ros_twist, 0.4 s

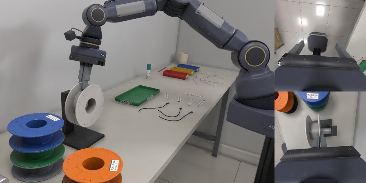R 467 -644 192, 26 1 -96, 0 -100 -1, 2. L 445 -27 305, 0 0 -100, 0 -100 0, 110. Camera 1078 -116 452, -83 -45 -32, -49 87 7

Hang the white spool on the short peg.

right_twist: {linear: {x: 0.001, y: -0.076, z: -0.018}, angular: {x: -0.01, y: 0.01, z: 0.00}}
right_gripper: {position: 0.000}
left_twist: {linear: {x: 0.000, y: 0.000, z: 0.000}, angular: {x: 0.00, y: 0.00, z: 0.00}}
left_gripper: {position: 0.110}
